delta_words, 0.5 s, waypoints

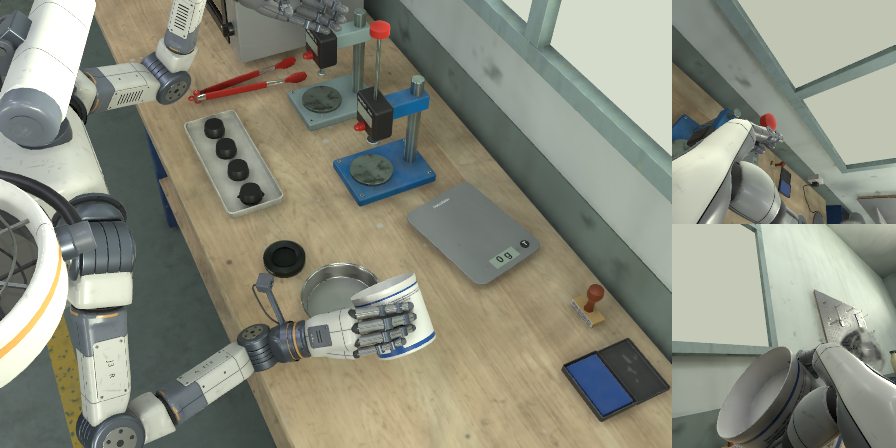R 94 1011 707, 91 16 38, 36 -78 -52, 96, tips 14 -14 122, 21 109 123, 3 101 126, -13 99 122, -28 105 101. L -30 719 1098, 61 -1 -80, -74 -38 -56, 96, tips 15 12 123, 21 -106 124, 4 -106 125, -13 -107 122, -28 -104 102. Camera 2031, 1 75 66, 100 -1 0

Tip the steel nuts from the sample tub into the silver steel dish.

R left 9 up 26 away 8 tipnear 14 ccw 1 tipright 10 close 8t498528503i500475506m501486500r501493501 L left 1
